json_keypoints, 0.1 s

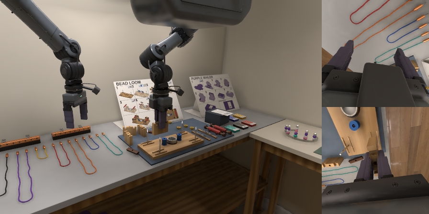R 181 -35 153, 0 0 -100, -100 0 0, 15. L 389 240 159, 0 0 -100, 72 -70 0, 94. Base. Camera -459 417 457, 78 -56 -28, -57 -82 2
{"right": {"points": [181.1, -35.3, 273.4, 198.5, -35.3, 153.4, 163.0, -35.4, 153.5]}, "left": {"points": [388.9, 239.6, 279.5, 430.1, 199.9, 159.6, 348.3, 279.3, 159.4]}, "base": [0.0, 0.0, 0.000]}

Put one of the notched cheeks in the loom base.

{"right": {"points": [181.5, -35.5, 266.2, 195.7, -35.3, 146.1, 166.1, -35.3, 146.3]}, "left": {"points": [389.3, 239.5, 279.7, 430.6, 199.8, 159.9, 348.8, 279.1, 159.6]}, "base": [-0.1, 0.0, 0.000]}
